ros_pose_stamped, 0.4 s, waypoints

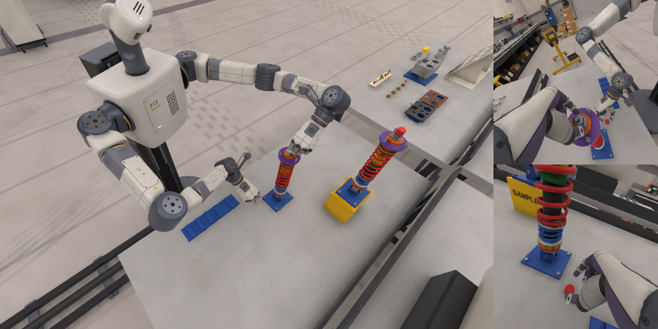R 517 34 56, 12 32 -94, 94 -34 0, 21, tips 15 22 124, 15 72 125, 6 43 74, -10 40 66, -21 39 60. L 611 99 367, -26 2 -96, 8 100 -1, 12, tips 15 -28 124, 15 -65 125, 6 -43 64, -9 -41 57, -22 -40 52. Base. Camera 721 -456 987, -28 54 -80, 87 49 3
right_pose: {position: {x: 0.5170, y: 0.0340, z: 0.0560}, orientation: {x: -0.807, y: -0.564, z: -0.145, w: 0.098}}
right_gripper: {position: 0.0210}
right_thumb: {thumb_x: 0.0151, thumb_y: 0.0216, thumb_z: 0.1244}
right_index: {index_x: 0.0154, index_y: 0.0720, index_z: 0.1251}
right_middle: {middle_x: 0.0062, middle_y: 0.0432, middle_z: 0.0745}
right_ring: {ring_x: -0.0101, ring_y: 0.0398, ring_z: 0.0664}
right_little: {little_x: -0.0215, little_y: 0.0390, little_z: 0.0597}
left_pose: {position: {x: 0.6108, y: 0.0995, z: 0.3671}, orientation: {x: -0.042, y: -0.990, z: -0.002, w: 0.133}}
left_gripper: {position: 0.0115}
left_thumb: {thumb_x: 0.0152, thumb_y: -0.0276, thumb_z: 0.1245}
left_index: {index_x: 0.0154, index_y: -0.0649, index_z: 0.1253}
left_middle: {middle_x: 0.0062, middle_y: -0.0433, middle_z: 0.0639}
left_ring: {ring_x: -0.0092, ring_y: -0.0411, ring_z: 0.0574}
left_little: {little_x: -0.0219, little_y: -0.0404, little_z: 0.0516}
base: {forward: 0.0000, left: 0.0000, turn_left: 0.000}

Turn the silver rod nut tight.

right_pose: {position: {x: 0.5170, y: 0.0343, z: 0.0562}, orientation: {x: -0.807, y: -0.564, z: -0.145, w: 0.098}}
right_gripper: {position: 0.0214}
right_thumb: {thumb_x: 0.0152, thumb_y: 0.0207, thumb_z: 0.1244}
right_index: {index_x: 0.0152, index_y: 0.0721, index_z: 0.1250}
right_middle: {middle_x: 0.0061, middle_y: 0.0433, middle_z: 0.0746}
right_ring: {ring_x: -0.0101, ring_y: 0.0399, ring_z: 0.0667}
right_little: {little_x: -0.0215, little_y: 0.0390, little_z: 0.0591}
left_pose: {position: {x: 0.6111, y: 0.1003, z: 0.3671}, orientation: {x: -0.045, y: -0.990, z: -0.006, w: 0.130}}
left_gripper: {position: 0.0184}
left_thumb: {thumb_x: 0.0153, thumb_y: -0.0231, thumb_z: 0.1245}
left_index: {index_x: 0.0154, index_y: -0.0692, index_z: 0.1254}
left_middle: {middle_x: 0.0062, middle_y: -0.0432, middle_z: 0.0722}
left_ring: {ring_x: -0.0101, ring_y: -0.0398, ring_z: 0.0635}
left_little: {little_x: -0.0208, little_y: -0.0392, little_z: 0.0562}
